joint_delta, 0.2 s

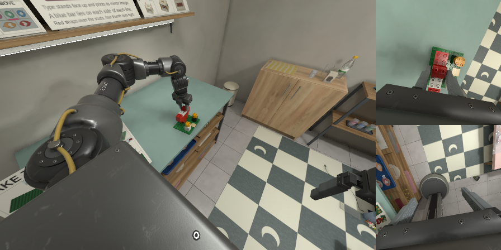R joints 125 30 -86 139 -79 36 -156, 347 -154 349, 0 0 -100, 0 -100 0, 110. L joints 92 56 -100 85 -73 -7 -50, 581 493 119, 21 4 -98, 18 -98 0, 38. Torso joints 746. Base. Head 40 47. Camera 111 75 643, 52 43 -74, 64 -77 1

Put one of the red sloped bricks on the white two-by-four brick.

R500501500501500500500500 L500500500501500499501505 B500500500
